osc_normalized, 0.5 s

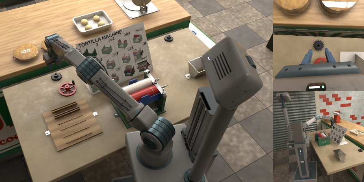R 474 -638 930, 13 -25 -96, -91 -41 -2, 44. Base. Camera 317 586 2103, -17 -62 -76, -98 21 4

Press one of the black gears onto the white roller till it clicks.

[0.001, -0.003, -0.249, -0.035, -0.009, 0.124, 0.21, 0.000, 0.000, 0.000]
